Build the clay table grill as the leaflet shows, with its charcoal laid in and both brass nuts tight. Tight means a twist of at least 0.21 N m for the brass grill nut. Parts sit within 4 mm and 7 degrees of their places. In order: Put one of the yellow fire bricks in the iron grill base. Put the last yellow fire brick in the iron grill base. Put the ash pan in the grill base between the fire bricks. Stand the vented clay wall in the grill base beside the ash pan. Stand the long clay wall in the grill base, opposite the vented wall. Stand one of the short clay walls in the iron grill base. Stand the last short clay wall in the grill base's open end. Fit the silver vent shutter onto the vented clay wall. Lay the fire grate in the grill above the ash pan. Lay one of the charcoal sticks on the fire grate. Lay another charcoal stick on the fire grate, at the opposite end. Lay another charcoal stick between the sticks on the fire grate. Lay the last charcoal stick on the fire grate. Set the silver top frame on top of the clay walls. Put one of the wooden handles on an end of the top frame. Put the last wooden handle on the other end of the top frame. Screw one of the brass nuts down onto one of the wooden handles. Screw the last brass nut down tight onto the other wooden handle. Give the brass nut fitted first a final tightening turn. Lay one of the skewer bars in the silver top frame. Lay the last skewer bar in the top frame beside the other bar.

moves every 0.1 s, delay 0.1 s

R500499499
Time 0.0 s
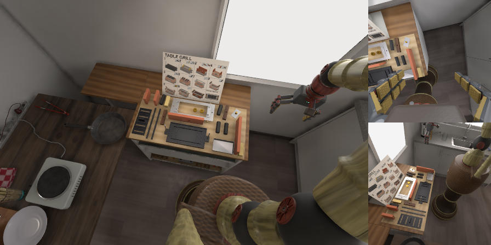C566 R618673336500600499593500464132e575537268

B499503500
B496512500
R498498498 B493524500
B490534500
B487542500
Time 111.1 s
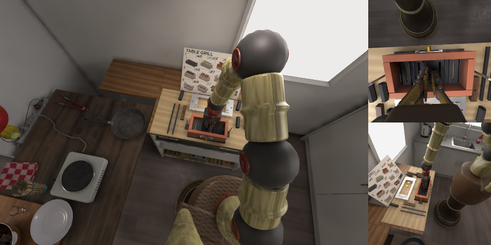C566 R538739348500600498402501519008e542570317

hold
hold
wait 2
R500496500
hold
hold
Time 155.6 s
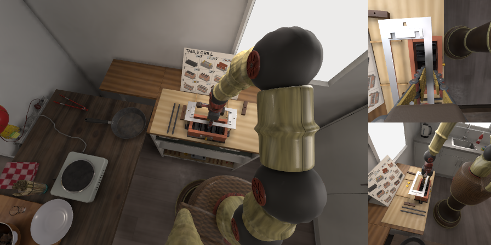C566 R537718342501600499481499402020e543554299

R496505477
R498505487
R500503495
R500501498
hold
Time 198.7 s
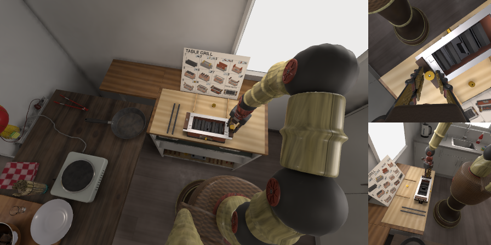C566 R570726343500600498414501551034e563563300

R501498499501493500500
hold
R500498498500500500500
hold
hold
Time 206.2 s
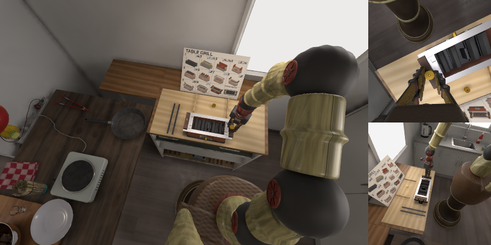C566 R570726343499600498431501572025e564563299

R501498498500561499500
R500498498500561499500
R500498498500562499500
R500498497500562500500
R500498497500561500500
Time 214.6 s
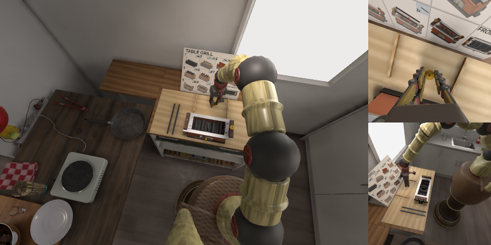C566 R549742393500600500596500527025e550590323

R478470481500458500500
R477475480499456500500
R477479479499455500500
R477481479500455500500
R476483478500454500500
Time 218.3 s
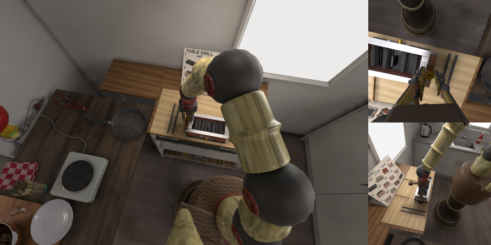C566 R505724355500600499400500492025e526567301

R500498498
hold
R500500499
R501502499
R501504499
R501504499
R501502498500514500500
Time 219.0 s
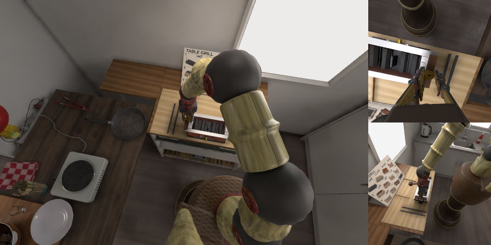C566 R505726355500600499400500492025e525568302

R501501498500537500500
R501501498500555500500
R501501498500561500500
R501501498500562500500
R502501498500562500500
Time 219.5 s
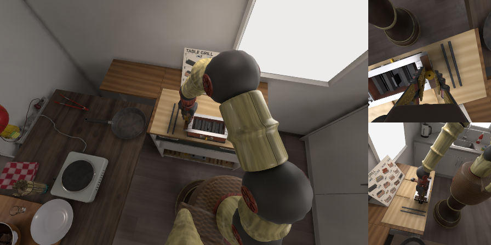C566 R505726356500600499423501564025e525568303

R502501498500563500500
R502501498500563500500
R502501497500562500500
R502500497500562500500
R502500497500563500500
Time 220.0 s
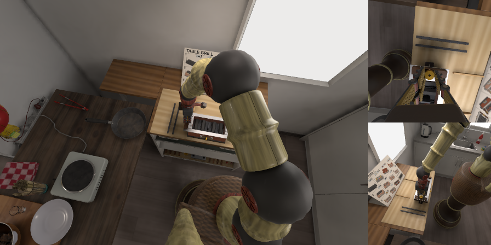C566 R505726356500600500534500594025e525568302

R501500497500563500500
R501500497500562500500
R501500496500562500500
R501500496500563500500
R501500496500563500500
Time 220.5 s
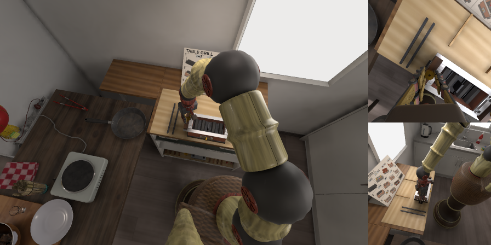C566 R505726356501600500599499511025e525568302

R501500496500562500500
R500500497500562500500
R500500497500562500500
R500500497500563500500
R500500497500563500500
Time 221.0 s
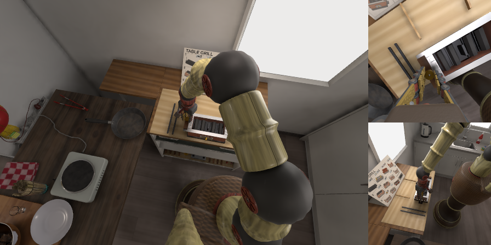C566 R505726356501600499563499422025e524569302

R500500497500562500500
R500500497500562500500
R500500498500562500500
R500500498500563500500
R500500498501563500500
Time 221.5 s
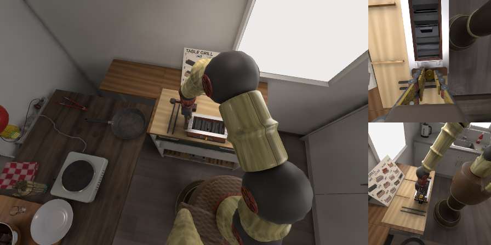C566 R505726356501600499458499409025e525569303

R500500498501549500510
R500500498500525500500
hold
hold
hold
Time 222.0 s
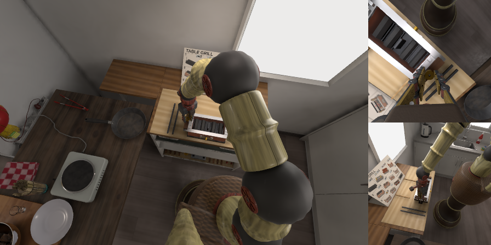C566 R505726356501600499417500445025e525569303

hold
hold
hold
hold
R501498498
R501498498500488501500
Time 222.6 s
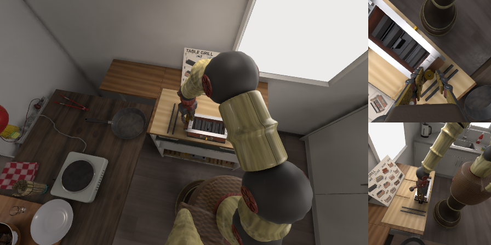C566 R505726355501600499417500445035e525569302

R501498498500464500500
R501498498500446500500
R501498499500440500500
R501498499500440500500
R501498499500439500500
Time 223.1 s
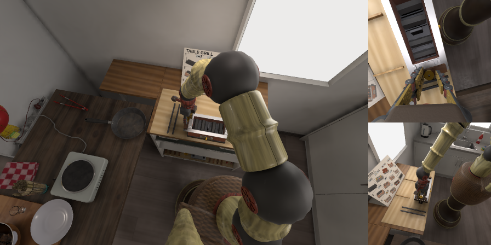C566 R505726355501600499488499401035e525569302

R500498498500439500500
R500498498500439500500
R501499498500439500500
R501499499500439500500
R501498499500439500500
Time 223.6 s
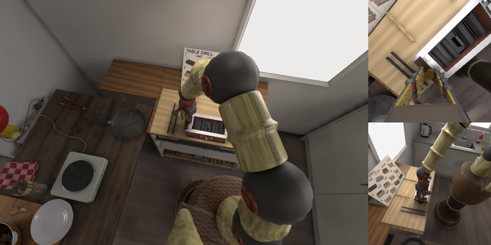C566 R505726355501600499583499445035e525569302

R501498499500440500500
R501498499500440500500
R500498499500439500500
R500498499500439500500
R501498498500439500500
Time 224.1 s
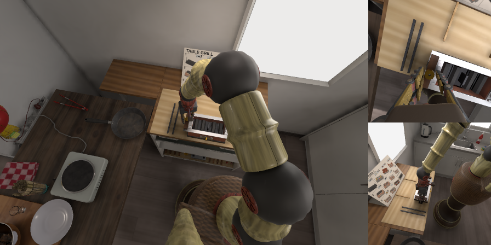C566 R505726355501600500592499539035e525569302

R501499498500439500500
R501498499500439500500
R500498499500440500500
R500498499501440500500
R500499499501439500500
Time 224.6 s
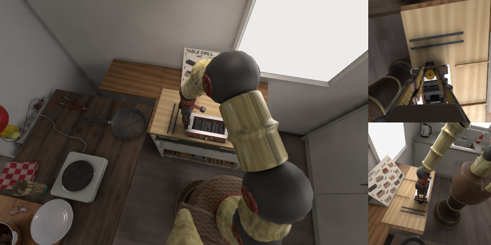C566 R505726355500600499508501600035e525569302

R501498499500439500500
R501498499500439500500
R501498499500439500500
R501498498500439500500
R500498498500440500500
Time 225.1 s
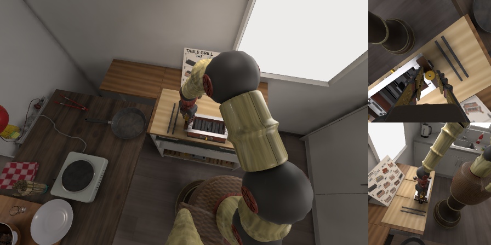C566 R505726356500600499415501552035e525569302

R500498498500451500465
R501498498500471500500
R501498498500487500500
hold
hold
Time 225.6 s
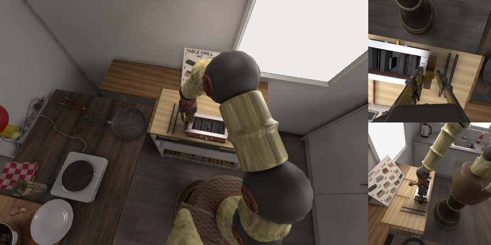C566 R505726355500600499400500494035e525569302

hold
hold
hold
hold
R501499499501525500500
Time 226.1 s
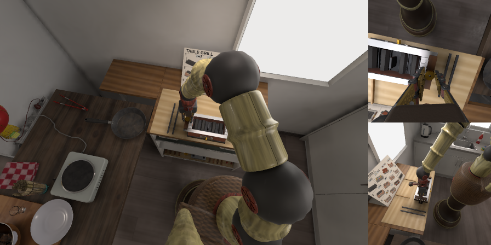C566 R505726355500600499400500494026e525569302

R501499499501549500500
R501498499500561500500
R501498499500561501500
R501498498500561501500
R501498498500561500500
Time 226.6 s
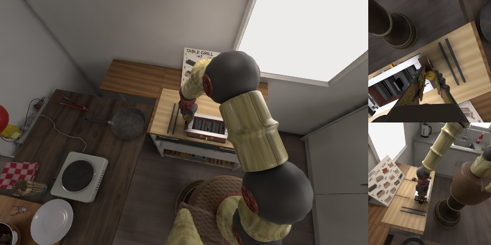C566 R505726355500600499441501581025e526569302

R501498498500562500500
R502498498500562500500
R502498498500562500500
R502498498500561500500
R502498497500561500500
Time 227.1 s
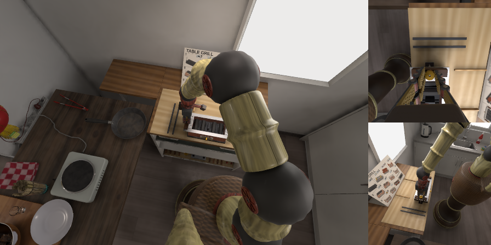C566 R505726355501600500536500593025e526569302

R502498497500562500500
R502498497500562500500
R501498497500561500500
R501498496500561500500
R501498496500562500500
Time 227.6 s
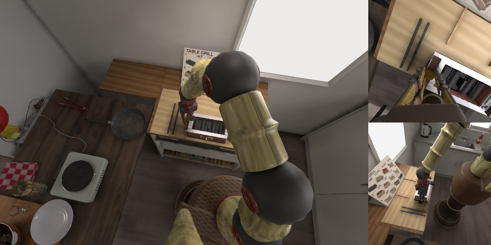C566 R505726356501600500600499509025e525569302

R501498496500562500500
R501498496500561500500
R500498496500561500500
R500498497500561500500
R500498497500562500500
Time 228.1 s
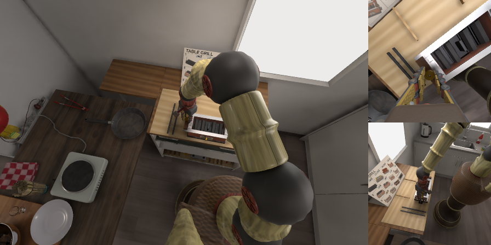C566 R505726355501600499553499415025e525569302

R500498497500562500500
R500498497500561500500
R500498497500561500500
R500498498500562500500
R500498498500558501510
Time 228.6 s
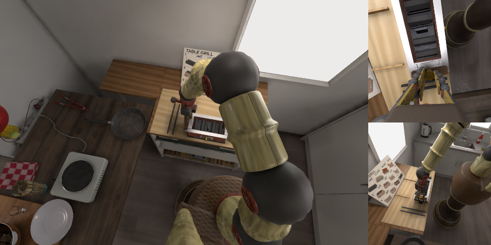C566 R505726355501600499448499415025e525569302

R500498498500537500500
R500498498500514500500
hold
hold
hold
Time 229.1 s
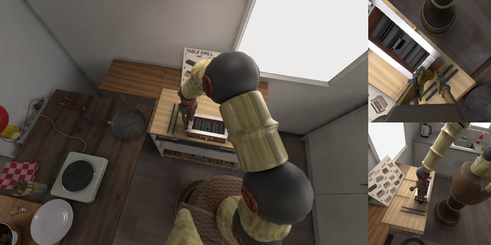C566 R505726355501600499416500446034e525569302

R501498499500496500500
R501498499500476500500
R501498499500453500500
R500498499500441500500
R500498499500439500500
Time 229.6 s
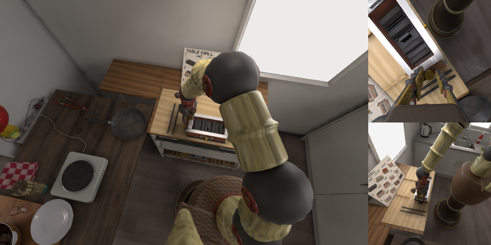C566 R505726355501600499448499415035e525569302

R500498498500439500500
R501498498500440500500
R501498498500440500500
R501498499500439500500
R501498499500439500500
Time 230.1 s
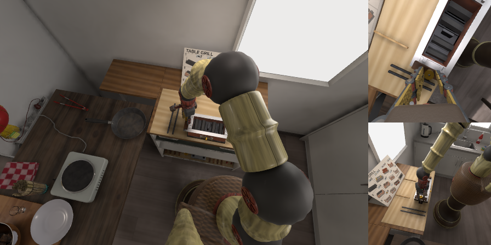C566 R505726355501600499561499421035e525569302

R501498499500439500500
R501498498500439500500
R501498499500439500500
R500498499500439500500
R500499499500440500500
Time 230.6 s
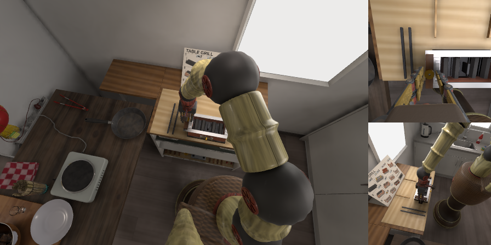C566 R505726355501600500600499507035e525569302

R500499498500440500500
R501498498500439500500
R501498499500439500500
R501498499500439500500
R501498499500439500500
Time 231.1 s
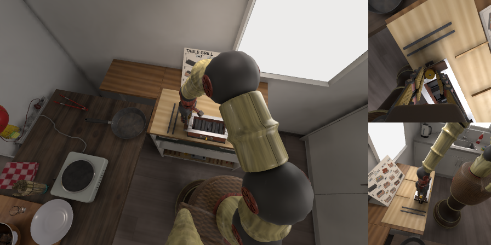C566 R505726355500600499539500592035e525569302

R500498499501439500500
R500498499501440500500
R501498498500440500500
R501498498500439500500
R501499499500439500500
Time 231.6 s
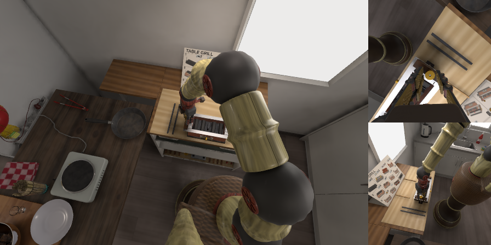C566 R505726355500600499436501577035e525569302

R500499499500439500500
R500498499500443500465
R501498498500460500500
R501498498500480500500
R501498498500493500500
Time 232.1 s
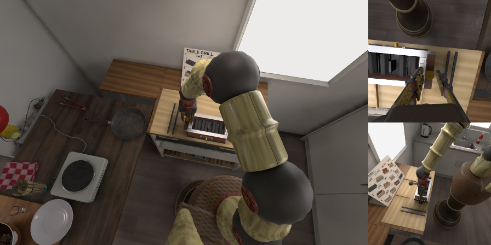C566 R505726355500600499400500498035e525569302

hold
hold
hold
hold
hold
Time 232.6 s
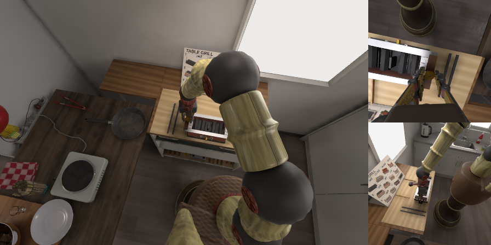C566 R505726355500600499400500494026e525569302

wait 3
R502498499
hold
hold
R502498499501525500500
R502498499501549500500
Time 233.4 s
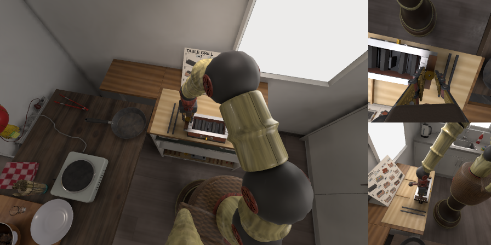C566 R505726356500600499400500506025e526569302

R502498499500561500500
R502498498500562500500
R502498498500562500500
R502498498500562500500
R502498498500562500500
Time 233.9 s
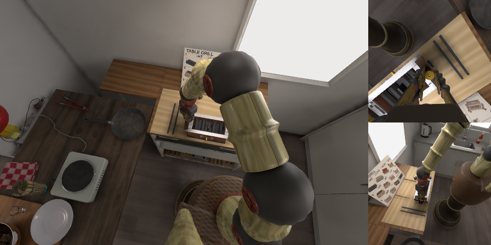C566 R505726355500600500460500592025e526569302

R502498498500562500500
R502498497500562500500
R502498497500563500500
R502498497500563500500
R502498497500562500500
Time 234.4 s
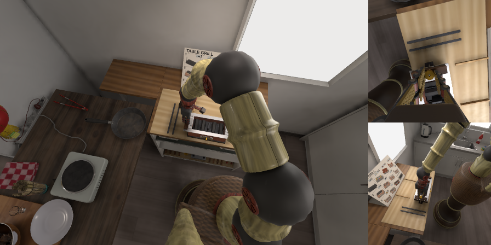C566 R505726355501600500556499583025e526569302

R501498497500562500500
R501497497500562501500
R501497497500562501500
R501497498500562501500
R501497498499562500500
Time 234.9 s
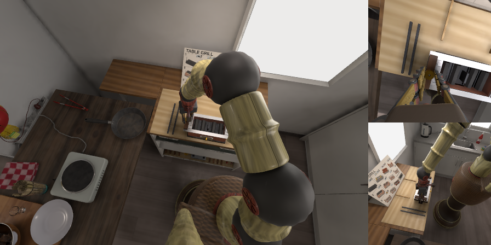C566 R505726355501600500597499477025e525569301

R501497498500562500500
R501497498500562500500
R501497498500562500500
R501497498500562501500
R501497498500562501500
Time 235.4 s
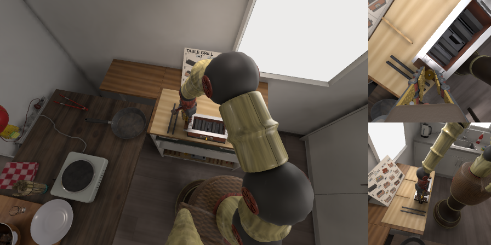C566 R505726355501600499534499406025e525569302

R501497498500563500500
R501497498500563500500
R502497498500562500500
R502497498500558500510
R502497498500538500500
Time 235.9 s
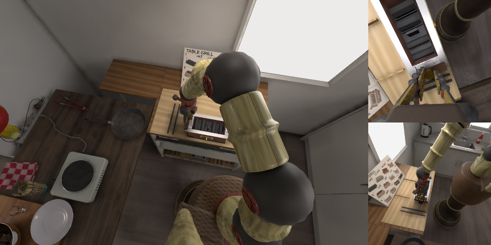C566 R505726355500600499431499428025e526569302

hold
hold
hold
hold
hold
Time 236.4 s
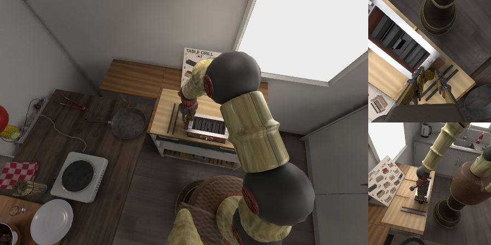C566 R506726355500600499416500445035e526569302

hold
R500498499500496500500
R500498499500476500500
R501498499500454500500
R501498499500442500500
